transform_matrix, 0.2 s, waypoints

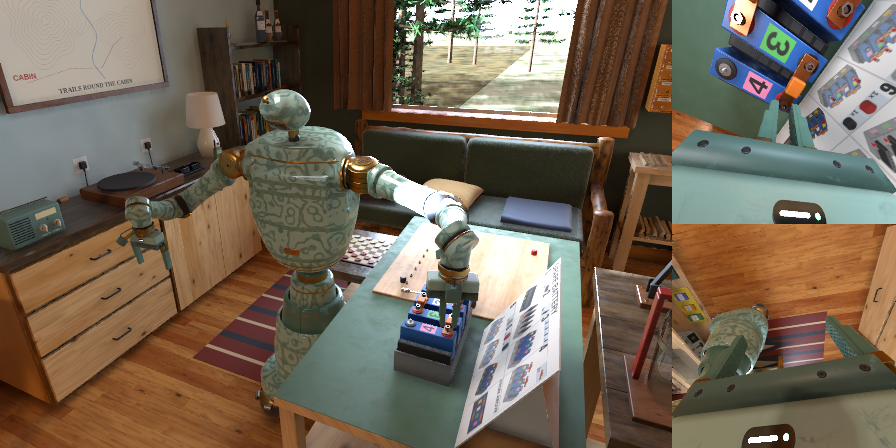R 376 -430 49, -9 -1 -100, 0 -100 1, 110. L 520 589 158, 1 0 -100, -22 98 0, 16. Base. Camera 1414 668 802, -85 -34 -41, -36 93 -2
right matrix: 0.996 0.002 -0.092 0.376 0.001 -1.000 -0.005 -0.430 -0.092 0.005 -0.996 0.049; gripper: 0.110
left matrix: -0.975 -0.221 0.009 0.520 -0.221 0.975 -0.002 0.589 -0.008 -0.004 -1.000 0.158; gripper: 0.016
base: 0.000 0.000 0.000

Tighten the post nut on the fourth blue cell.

right matrix: 0.996 0.001 -0.094 0.376 0.001 -1.000 -0.005 -0.430 -0.094 0.005 -0.996 0.049
left matrix: -0.945 -0.327 0.008 0.520 -0.327 0.945 -0.004 0.589 -0.006 -0.007 -1.000 0.151
